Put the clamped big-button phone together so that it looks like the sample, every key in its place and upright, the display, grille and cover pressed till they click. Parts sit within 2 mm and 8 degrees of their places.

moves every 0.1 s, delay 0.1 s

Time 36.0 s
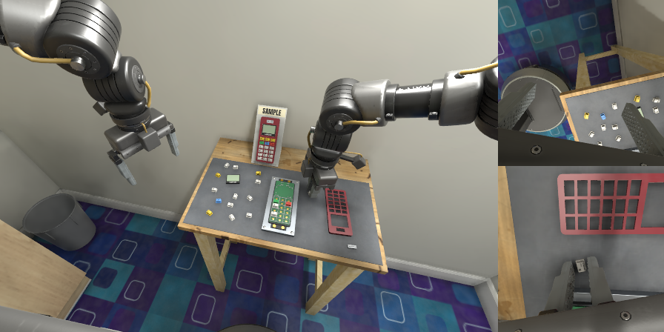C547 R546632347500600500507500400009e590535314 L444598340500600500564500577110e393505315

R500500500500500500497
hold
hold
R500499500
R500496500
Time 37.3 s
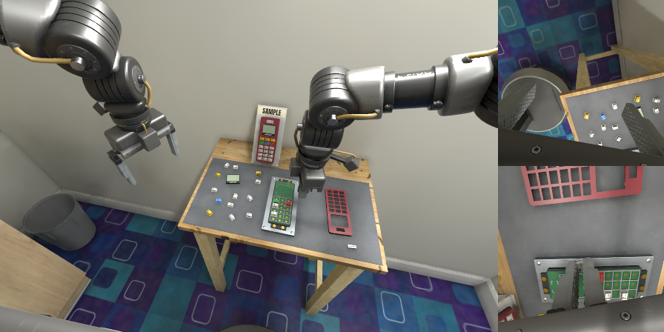C547 R532623336500600500493500400008e583530315 L444598340500600500564500577110e393505316

R466501473500510500500
R473501479500508500500
R479502483500506500500
R487503489
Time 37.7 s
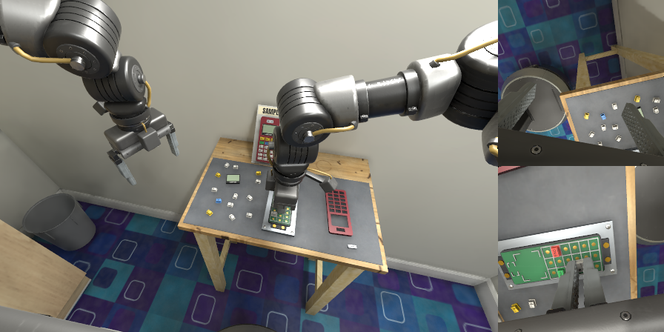C547 R519623326500600500481500402008e574531316 L444598341500600500564500577110e393505316

R492503493500502500500
R496505497
R499506499
R500506500
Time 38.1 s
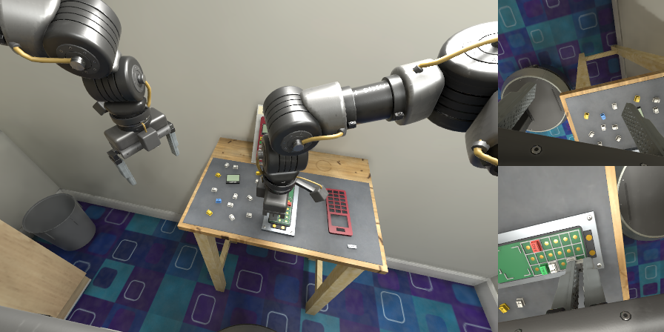C547 R516625323500600500478500402008e571532316 L444598341500600500564500577110e393505316

hold
R500502500
hold
hold
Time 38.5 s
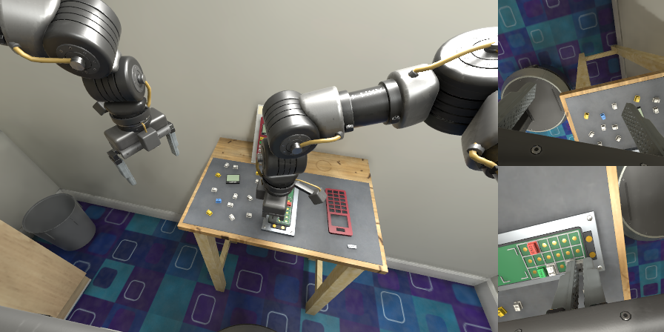C547 R516626323500600500478500402008e571533317 L444598340500600500564500577110e393505315

hold
hold
R500500500500500500510
hold
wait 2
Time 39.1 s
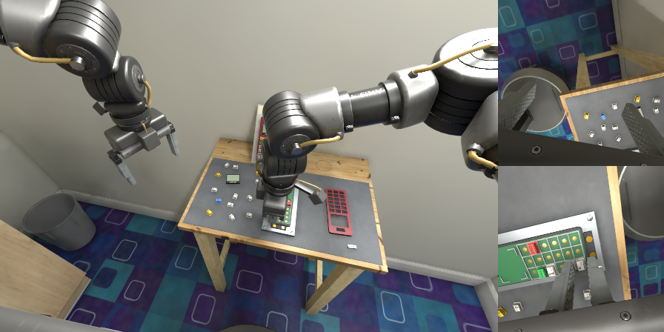C547 R516626323500600500478500402018e571533317 L444598340500600500564500577110e393505315

R500498500 L504497501500504500460
R500495500 L510491504500511500460
R506489499500497500500 L520489508500521500460
R515482498500492500500 L530493512500532500460
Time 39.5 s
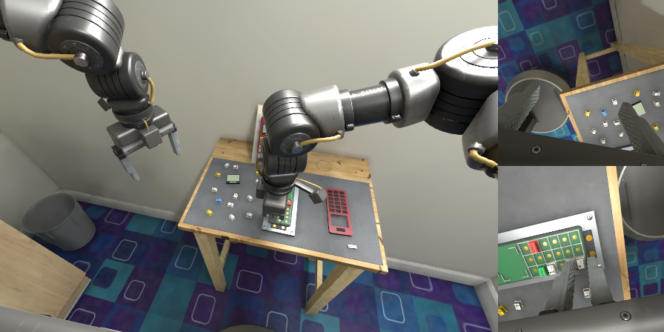C547 R517624323500600500479500402018e572532316 L448596342500600500574500567086e397503316

R530475497500484500500 L540498514500542500460e540493515
R545470495500476500500 L546500517500549500460e547493515
R558467493499469500500 L549507518500552500461e551498517
R567465492499465500500 L549519518500553500500e552508519
